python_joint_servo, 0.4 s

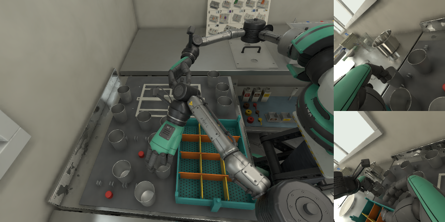R joints 88 64 -73 101 140 -41 28, 542 -92 206, -32 91 -28, 95 29 -15, 14, tips 15 33 124, 24 62 125, 6 62 126, -10 41 66, -22 39 59. L joints 103 25 -86 86 48 -115 110, 610 149 119, 7 12 -99, -50 -86 -14, 76, tips 15 -1 124, 24 -92 126, 7 -92 125, -10 -40 66, -21 -39 59. Torso joints 177. Base. Camera 533 398 624, 11 -66 -74, -99 -9 -7
right.servo_j([1.530, 1.111, -1.278, 1.757, 2.440, -0.723, 0.483])
right.gripper.move(0.014)
right.move_thumb(0.015, 0.033, 0.124)
right.move_index(0.024, 0.062, 0.125)
right.move_middle(0.006, 0.062, 0.126)
right.move_ring(-0.010, 0.041, 0.066)
right.move_little(-0.022, 0.039, 0.059)
left.servo_j([1.793, 0.429, -1.501, 1.500, 0.843, -2.005, 1.922])
left.gripper.move(0.076)
left.move_thumb(0.015, -0.001, 0.124)
left.move_index(0.024, -0.092, 0.126)
left.move_middle(0.007, -0.092, 0.125)
left.move_ring(-0.010, -0.040, 0.066)
left.move_little(-0.021, -0.039, 0.059)
torso.move(0.177)
base.move(0.000, 0.000, 0.000)

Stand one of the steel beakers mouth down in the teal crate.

right.servo_j([1.531, 1.110, -1.278, 1.757, 2.439, -0.724, 0.483])
right.move_ring(-0.010, 0.041, 0.065)
right.move_little(-0.021, 0.039, 0.059)
left.servo_j([1.827, 0.432, -1.614, 1.507, 0.908, -1.933, 1.993])
left.move_thumb(0.015, -0.002, 0.124)
left.move_index(0.024, -0.093, 0.126)
